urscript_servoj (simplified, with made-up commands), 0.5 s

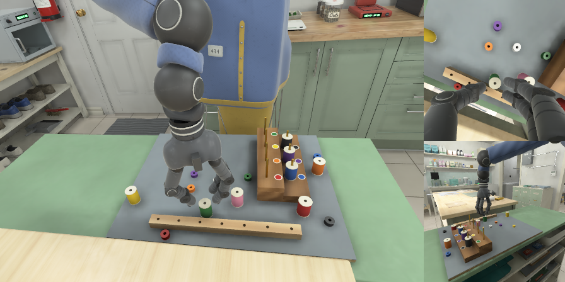R joints 122 8 -117 93 -64 31 52, 759 102 86, -2 2 -100, -56 83 3, 33, tips 0 -28 177, 15 27 178, -15 27 178. Torso joints 483. Camera 1079 272 509, -73 -30 -61, -32 94 -9
servoj([2.1267, 0.1311, -2.0502, 1.6313, -1.1159, 0.5420, 0.9030])
rq_move(200)
set_thumb([0.000, -0.028, 0.177])
set_index([0.015, 0.027, 0.178])
set_middle([-0.015, 0.027, 0.178])
set_torso([0.483])

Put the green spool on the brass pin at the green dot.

servoj([2.0986, 0.1314, -2.0661, 1.6480, -1.0835, 0.5002, 0.9137])
rq_move(199)
set_thumb([0.000, -0.029, 0.176])
set_index([0.015, 0.028, 0.178])
set_middle([-0.015, 0.027, 0.179])
